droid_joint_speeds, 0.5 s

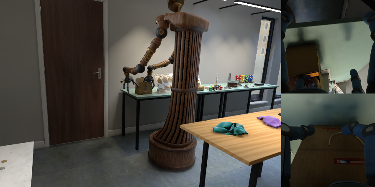R joints 46 50 -123 109 31 -82 58, 481 -82 87, 16 -7 -98, 91 40 12, 90, tips 0 -55 179, 55 0 179, 0 55 179, -54 1 178. L joints 31 27 -59 74 45 -79 -138, 671 47 81, 0 -41 -91, 94 30 -14, 195, tips 0 110 179, 110 0 179, -1 -111 179, -110 0 179. Torso joints 561. Base. Camera -1118 2056 557, 61 -76 -20, -77 -63 3

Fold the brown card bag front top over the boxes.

[0.01, 0.07, 0.08, 0.18, 0.08, -0.14, 0.02, 0.52, 0.000, -0.006, 0.000, 0.007, 0.000, 0.001, 0.000, 0.006, 0.000, -0.006, -0.001, 0.002, 0.06, 0.06, 0.03, 0.14, 0.04, -0.19, 0.05, 0.00, 0.000, 0.000, 0.000, 0.000, 0.000, 0.000, 0.000, 0.000, 0.000, 0.000, 0.000, 0.000, 0.002, 0.000, 0.000, 0.000]
